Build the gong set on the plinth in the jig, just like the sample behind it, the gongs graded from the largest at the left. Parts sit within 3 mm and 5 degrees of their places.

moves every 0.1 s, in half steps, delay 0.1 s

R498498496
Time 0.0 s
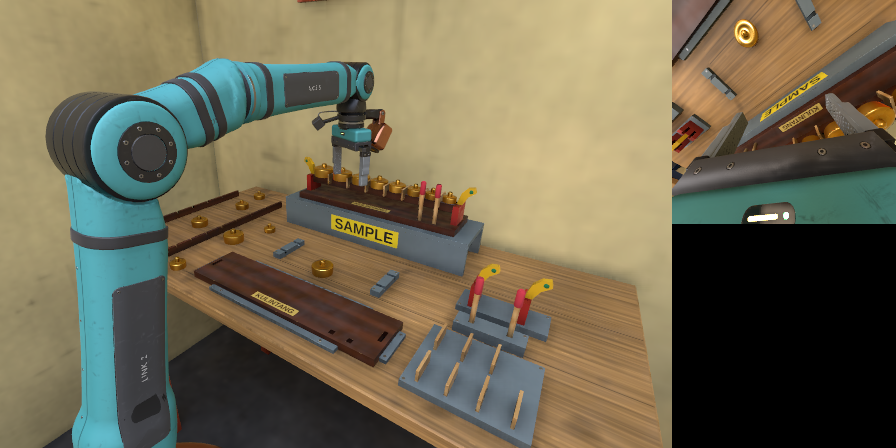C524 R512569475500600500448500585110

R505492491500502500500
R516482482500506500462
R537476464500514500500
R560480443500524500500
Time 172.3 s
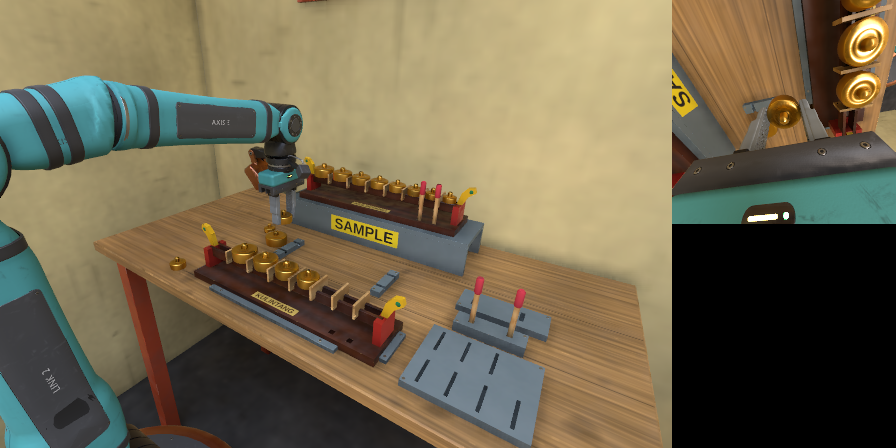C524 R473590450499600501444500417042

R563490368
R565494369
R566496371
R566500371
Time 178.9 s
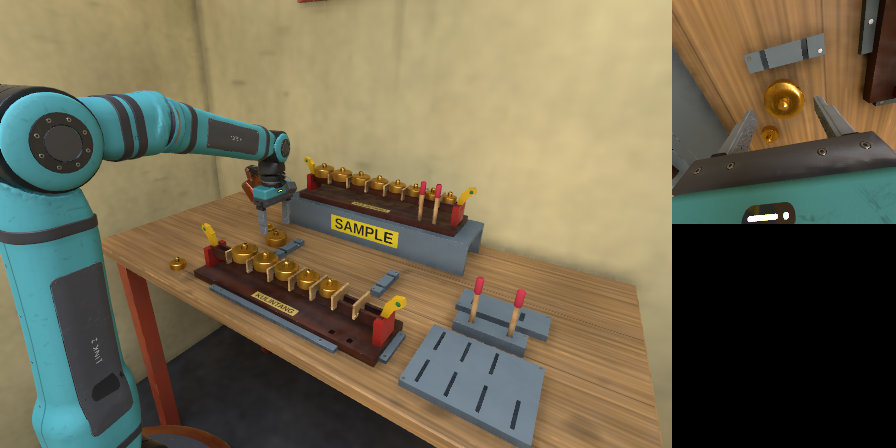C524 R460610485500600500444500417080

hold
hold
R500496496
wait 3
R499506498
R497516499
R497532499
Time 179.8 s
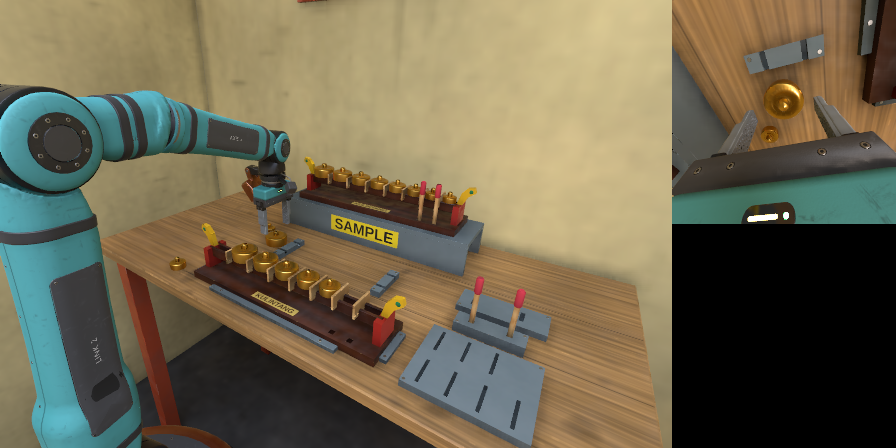C524 R460610485500600500444500417080

R497540499
R499540498
R499534498
R499520498
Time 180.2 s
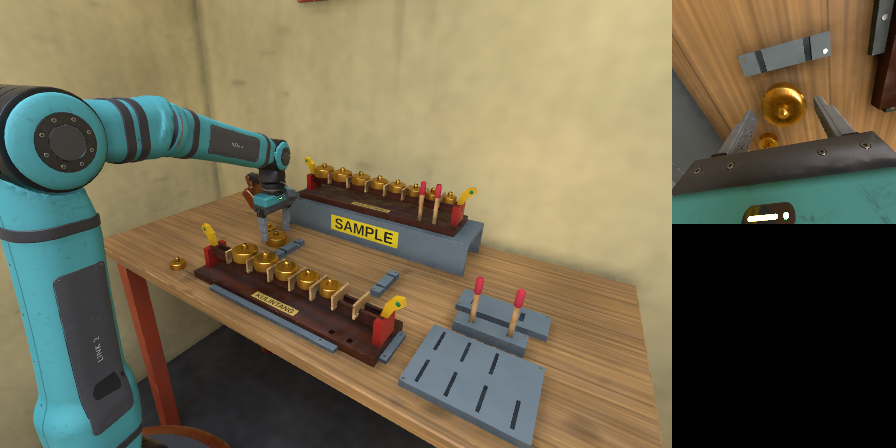C524 R460616485500600500444500417080

hold
hold
hold
R499498498500500500460
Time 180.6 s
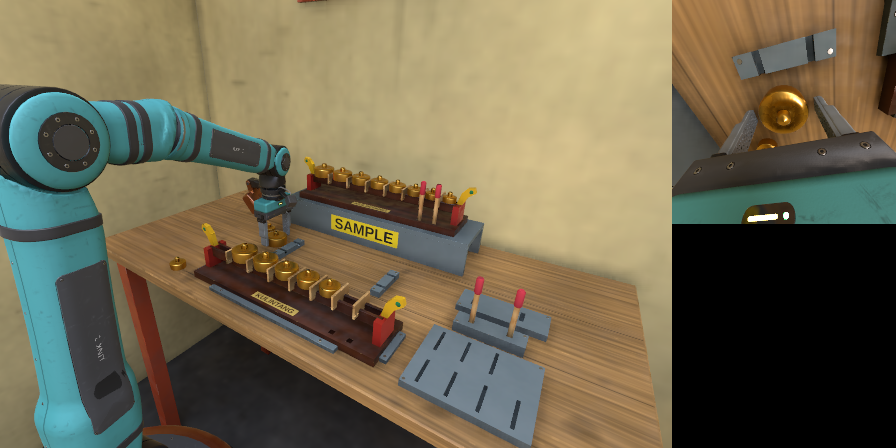C524 R460619485500600500444500417080

R499498498500500500460
R499498498500500500460
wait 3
R500496496502500499460
R500496496500500500490
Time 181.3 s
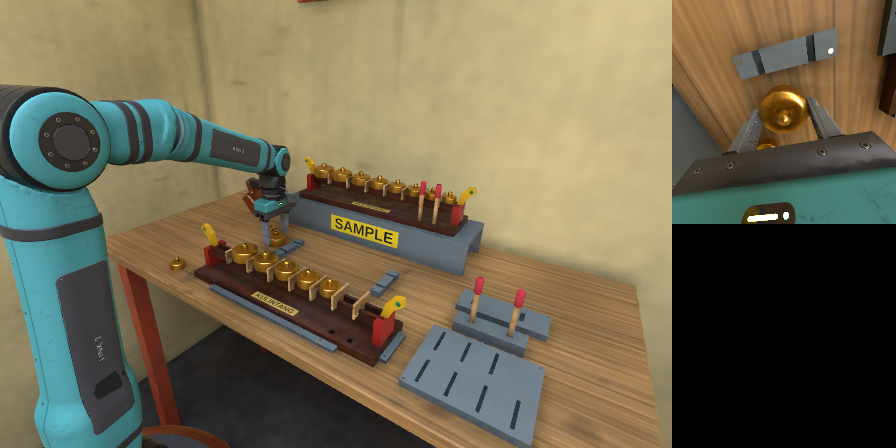C524 R460619485500600500444500417062

R501488497500500500490
R499476498500500500490
R499454492
R499434478
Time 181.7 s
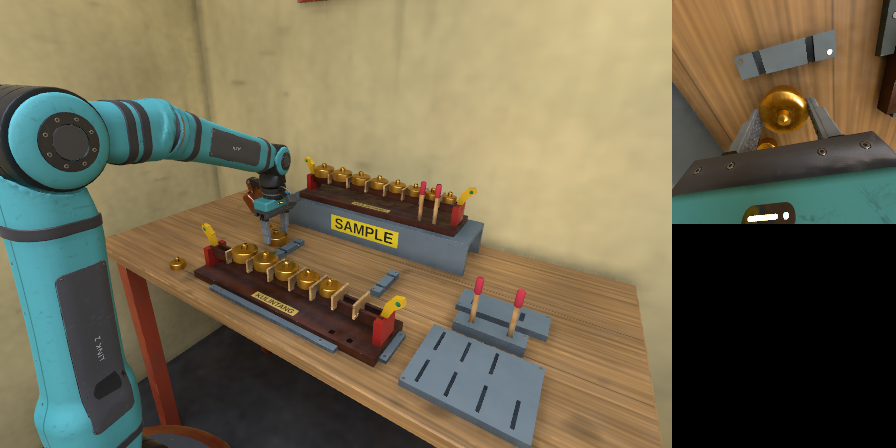C524 R460617485500600500444500417061

R500418459
R497412432
R489414409
R480422393
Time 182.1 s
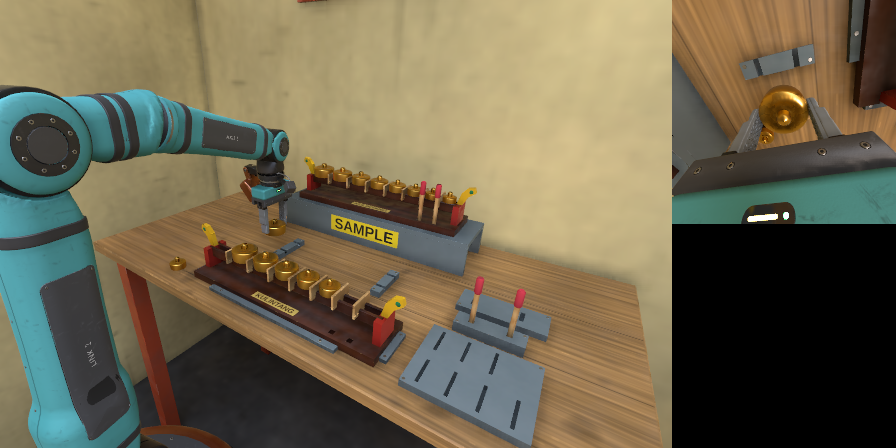C524 R460605478500600500444500417061

R467432388
R453442387
R437452390
R422466396
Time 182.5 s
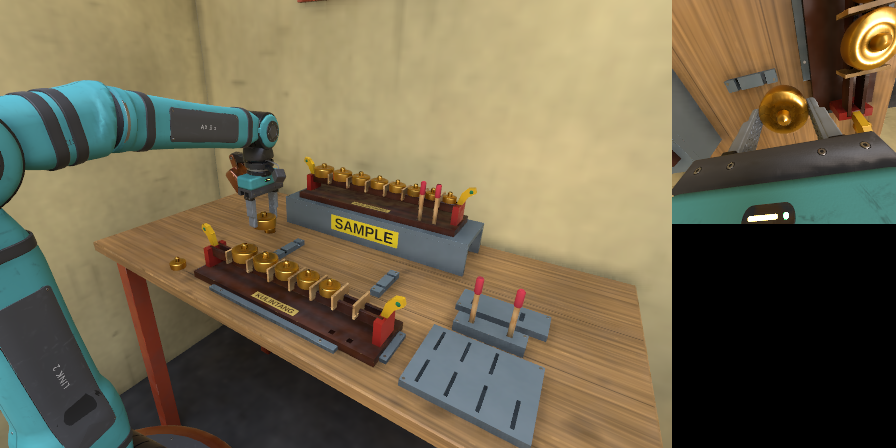C524 R454594460500600500444500417061

R416482408
R417502425
R433520446
R456532469
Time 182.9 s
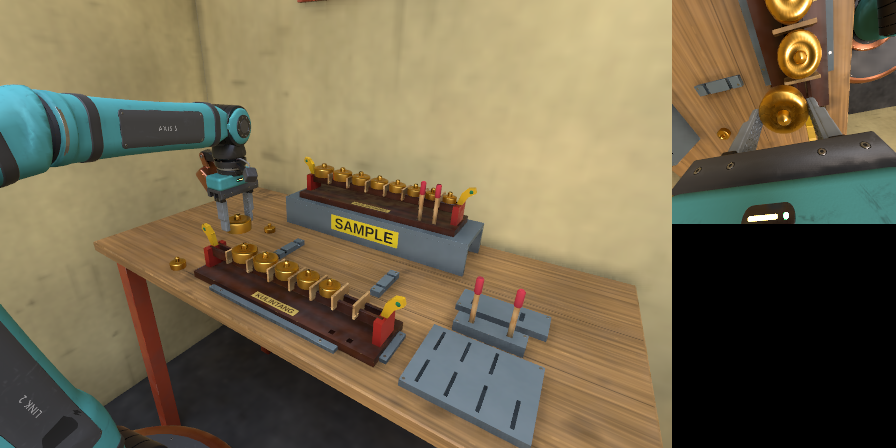C524 R441592445501600500444501417061

R476530484
R489520494
hold
hold
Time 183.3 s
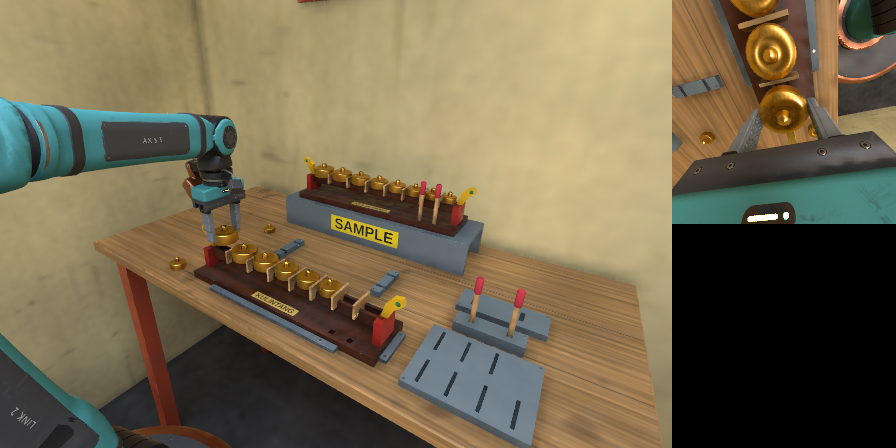C524 R437596443500600500443500417061

R499498498
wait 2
R497502499
R496506500
R496510500
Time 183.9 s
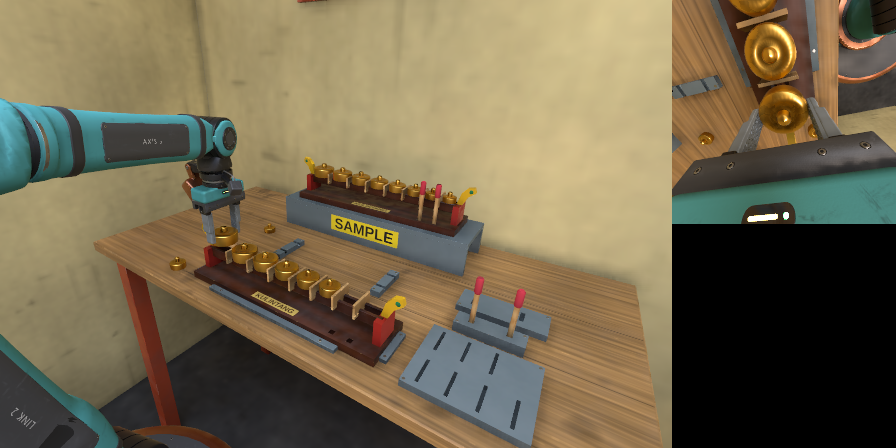C524 R437597443500600500444500417061

R497514499
R499516498
R499518498
R500518500
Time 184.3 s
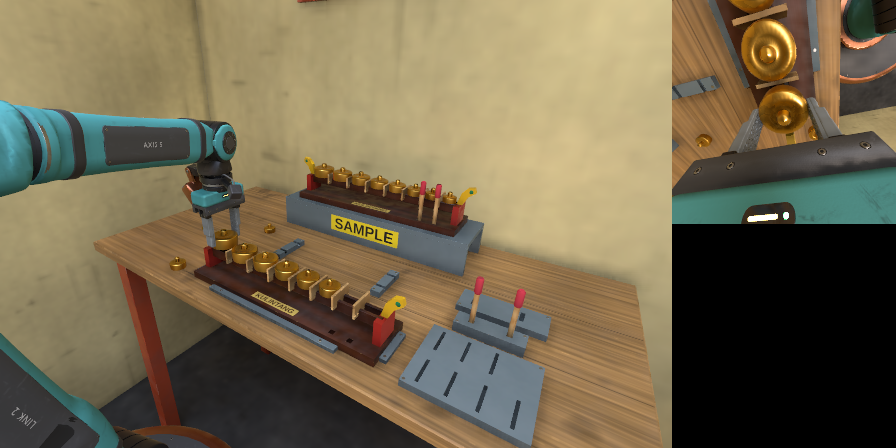C524 R437599443500600500444500417061

R498516501
R497512499
hold
hold
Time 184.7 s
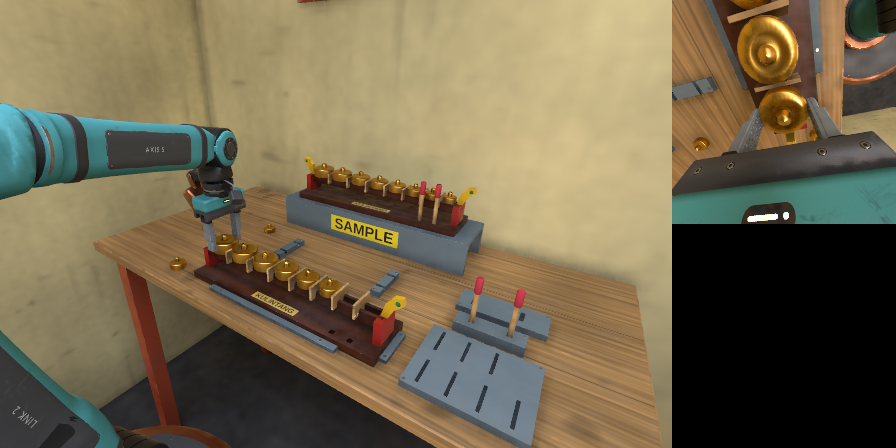C524 R437602443500600500444500417061

R499498498
hold
hold
hold
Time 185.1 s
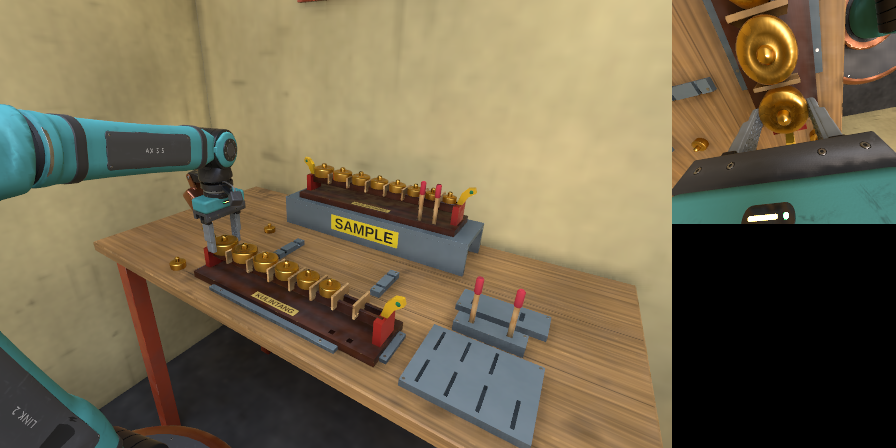C524 R437602443500600500444500417061

hold
R498500501
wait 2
R497500499500500500512
hold
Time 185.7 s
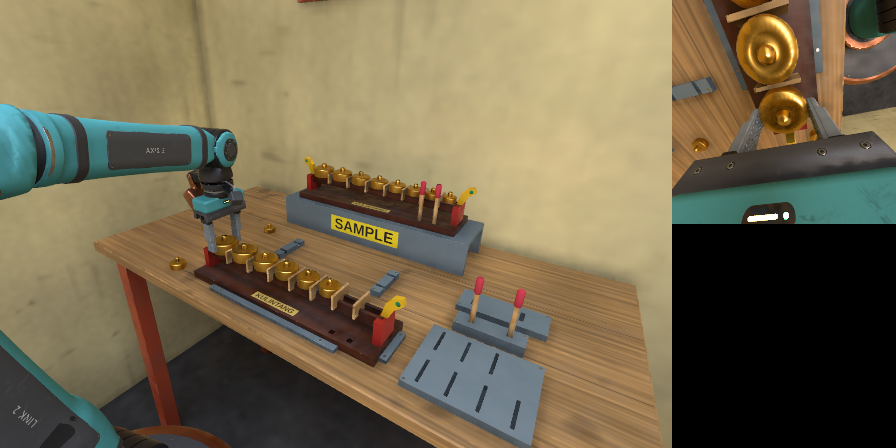C524 R437602443500600500444500417073

hold
hold
R499488498
R499472498
R489450500
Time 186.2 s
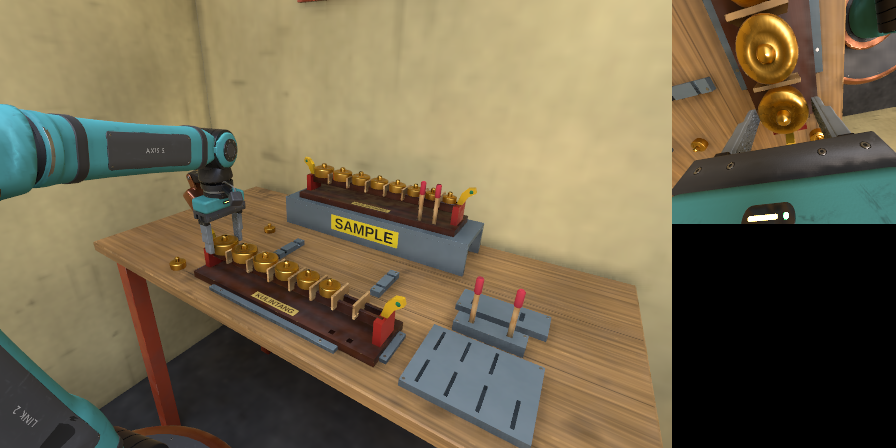C524 R437602443500600500444500417073

R473428503
R446420510500500500483
R413424516
R387450521
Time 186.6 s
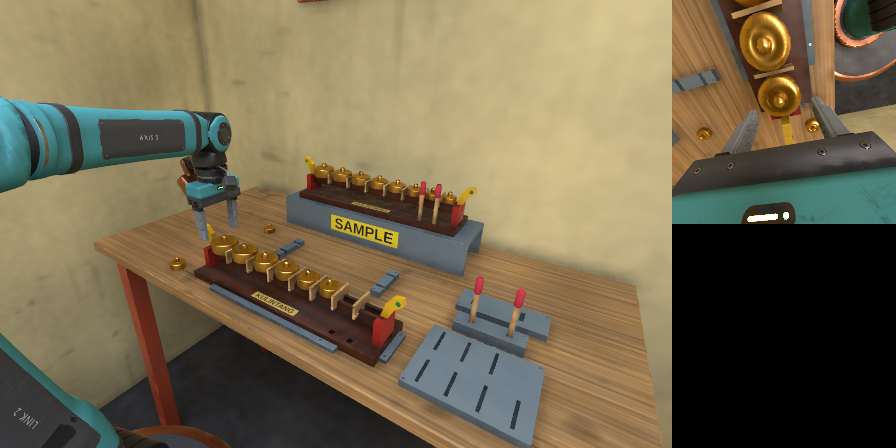C524 R431591444500600500444500417058

R371482523
R374528522
R391570519501500502500
R419600513
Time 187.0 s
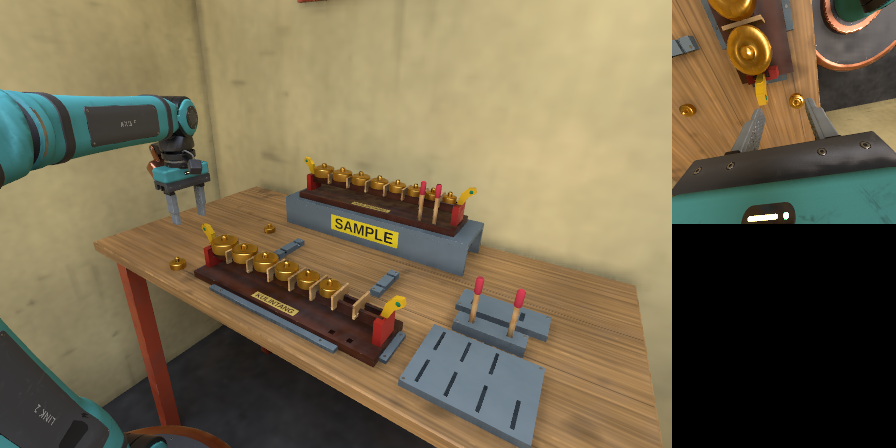C524 R414588447501600500444500417056

R447612508
R471604504
R485586500
R493558499
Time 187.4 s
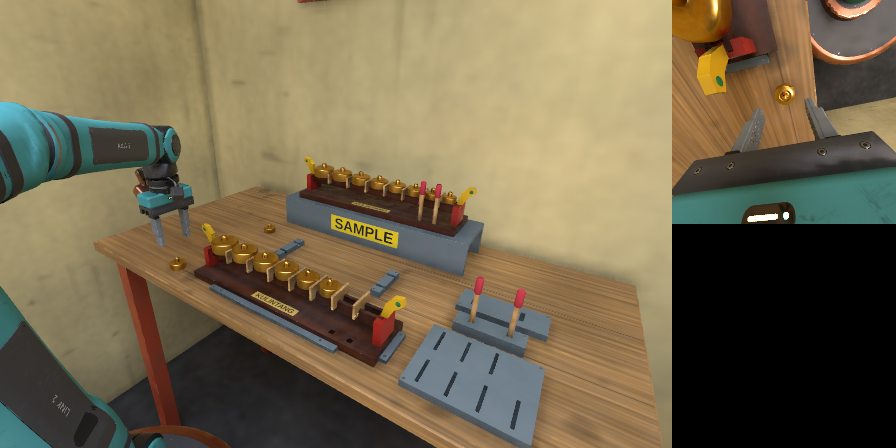C524 R403607449500600500444500417056

R497532497
hold
R499502498
hold
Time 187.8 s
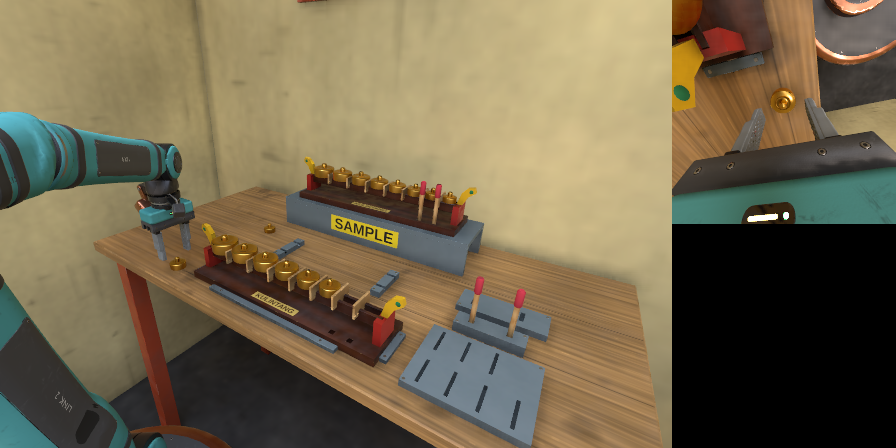C524 R402612449500600500444500417056

hold
R498506501
R499516503
R499532503
R500540500
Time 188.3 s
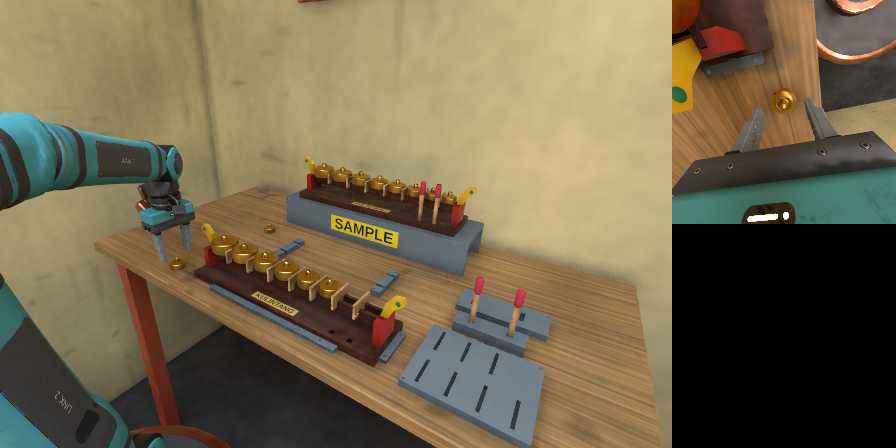C524 R402614450500600500444500417056

R499540498
R499532498
R498520496
hold
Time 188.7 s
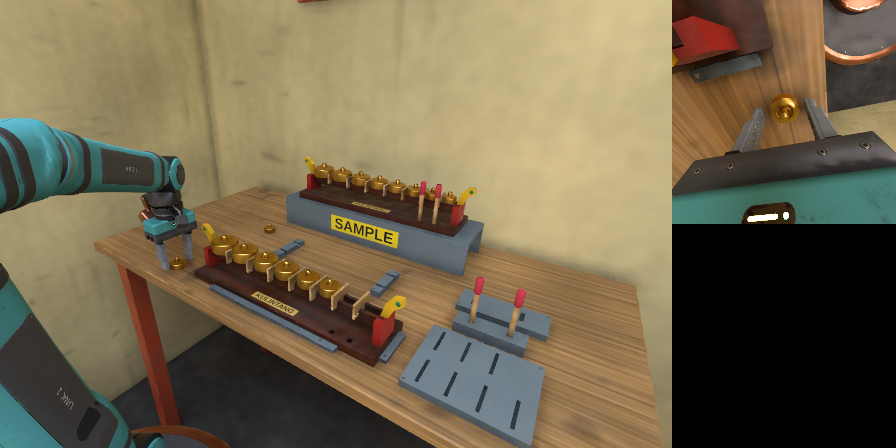C524 R403621450500600500444500417056

hold
hold
R499498498500500500460
R499498498500500500460
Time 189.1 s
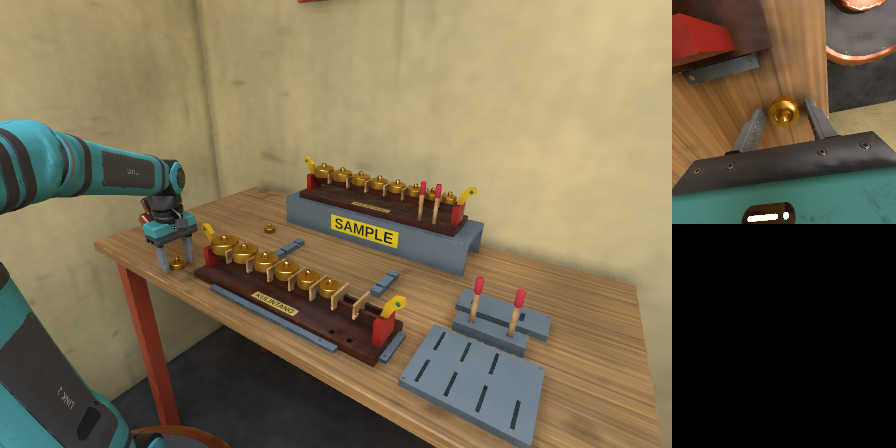C524 R403621450500600500444500417055

R499498498500500500460
R497498499502500499490
R497490499502500499490
R499474498500500500490
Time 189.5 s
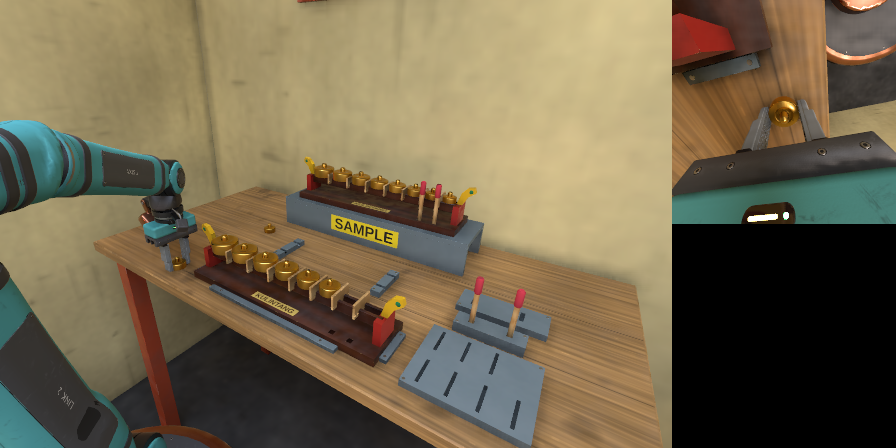C524 R402621450500600500444500417038

R503450492
R512428482500500500500
R525414461
R540410437
